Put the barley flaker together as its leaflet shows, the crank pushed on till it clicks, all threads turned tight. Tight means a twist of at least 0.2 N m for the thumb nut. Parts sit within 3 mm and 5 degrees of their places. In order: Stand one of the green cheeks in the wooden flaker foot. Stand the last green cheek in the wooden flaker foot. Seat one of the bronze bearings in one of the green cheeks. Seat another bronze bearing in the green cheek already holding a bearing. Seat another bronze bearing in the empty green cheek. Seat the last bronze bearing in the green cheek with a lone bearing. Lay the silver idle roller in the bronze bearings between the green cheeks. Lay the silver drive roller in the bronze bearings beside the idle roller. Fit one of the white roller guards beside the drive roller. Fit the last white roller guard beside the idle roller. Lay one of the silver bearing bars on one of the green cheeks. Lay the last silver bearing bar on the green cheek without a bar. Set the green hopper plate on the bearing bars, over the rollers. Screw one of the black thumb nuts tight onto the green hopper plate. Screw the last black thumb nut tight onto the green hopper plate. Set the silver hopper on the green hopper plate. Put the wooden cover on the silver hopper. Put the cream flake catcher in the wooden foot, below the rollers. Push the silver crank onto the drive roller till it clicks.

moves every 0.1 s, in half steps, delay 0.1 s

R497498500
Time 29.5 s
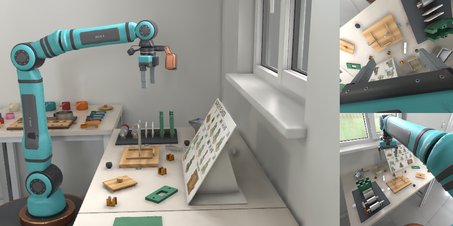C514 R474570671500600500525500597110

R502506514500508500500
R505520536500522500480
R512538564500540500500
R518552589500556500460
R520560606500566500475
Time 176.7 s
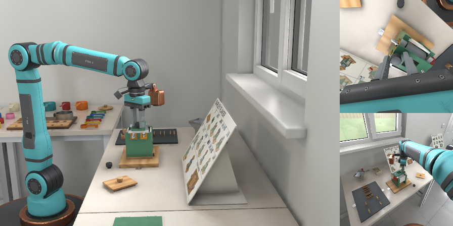C514 R464607640500600500422500562034

R499498501500362500500
R499498501500362500500
R499498499500362500500
R499498499499362501500
R497498500499368501500
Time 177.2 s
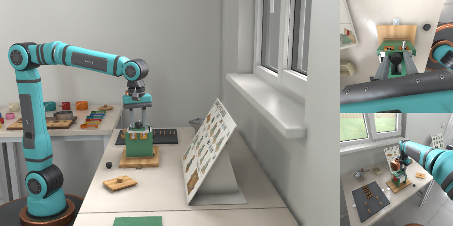C514 R464607640501600500406501467034

R499498501499406501500
R499496501500450500500
hold
R499498501
hold
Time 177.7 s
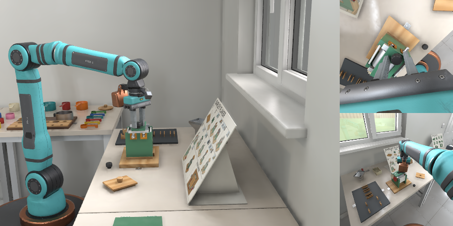C514 R464607640500600500435500424034

hold
R499496501500500500465
R499496501500508500500
R499496501500544500500
R499496501500588500500
R499496501500622500500
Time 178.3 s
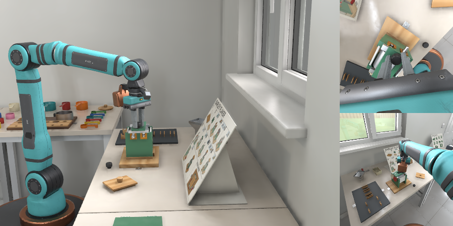C514 R464607640500600500426500433024

R499496501500636500500
R499496501500640500500
R499496501500640500500
R499496501500638500500
R499496501500638500500
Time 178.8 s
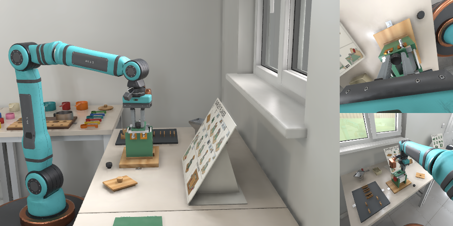C514 R464607640500600500403500525024

R499496501500638500500
R499496501500638500500
R499496501500638500500
R499496501500638500500
R497496503500640500500
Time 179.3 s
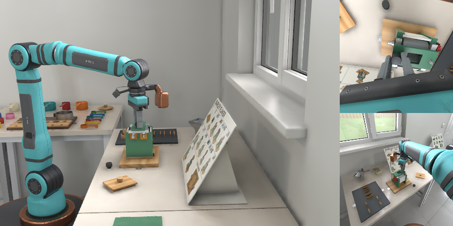C514 R464607640500600500470500595024

R497496503500640500500
R497496503500640500500
R497496503500638500500
R497496503500638500500
R497496503500638500500
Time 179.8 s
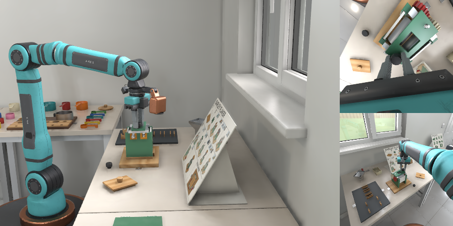C514 R464607640500600500565500576024

R497496503500638500500
R497496503500638500500
R497496503500638500500
R497496503500640500500
R498496504500640500500
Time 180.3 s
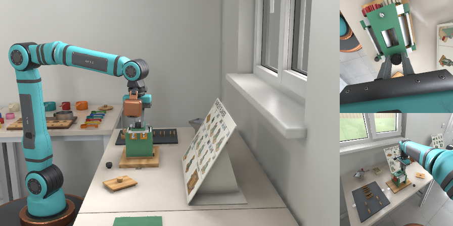C514 R464607640500600500599500485024

R498496504500640500500
R500496503500638500500
R500496503500638500500
R500496503500638500500
R500496503500632500500
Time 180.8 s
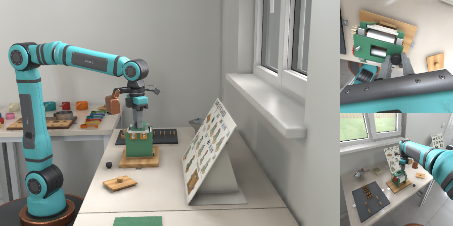C514 R464607640500600500538500408024

R500496503500594500500
hold
hold
hold
R499496501500500500500
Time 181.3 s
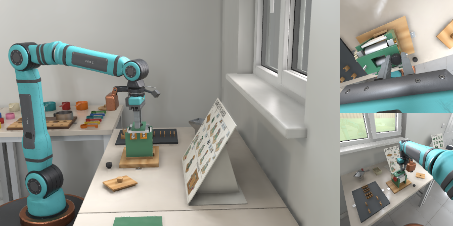C514 R464607640500600500488500401024

hold
R499496501500500500511
hold
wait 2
R499500501500474500500
R499498501500432500500
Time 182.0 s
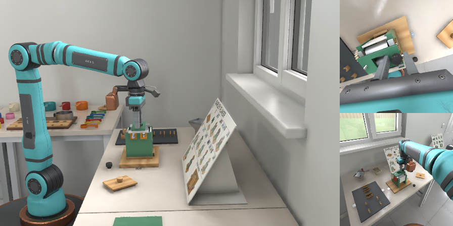C514 R464607640500600500488500401035

R499498501500392500500
R499498501500370500500
R499498501500364500500
R499498501499362499500
R499498501499362499500
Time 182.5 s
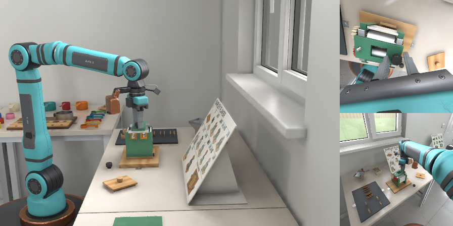C514 R464607640500600500555501416035

R497498500499362499500
R497498500500364500500
R499498501500364500500
R499498501500364500500
R499498501500362500500
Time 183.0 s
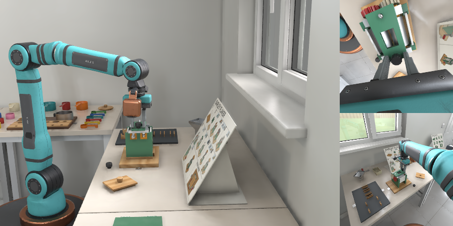C514 R464607640500600500600500501035

R497498500500362500500
R499498501500362500500
R499498501500362497500
R499498501501362499500
R497496500501364499500
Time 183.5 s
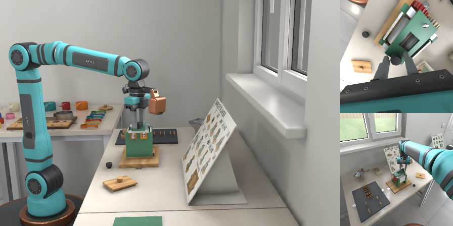C514 R464607640499600500552501585035

R497496500500364500500
R497498500500364500500
R499498501500362500500
R499498501500362500500
R499498501500362500500
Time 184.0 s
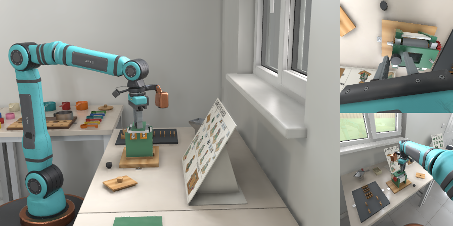C514 R464607640500600500456500590035

R499498501500386500500
R499498501500430500500
hold
hold
hold
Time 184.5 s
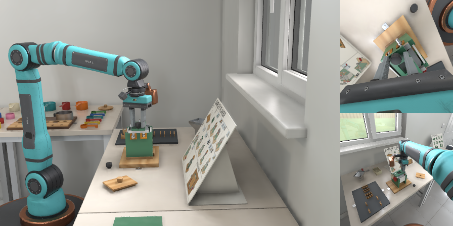C514 R464607640500600500408500539035

hold
R497496500500500500465
R499496499500506500500
R499496499500544500500
R497496500500588500500
R497496500500622500500
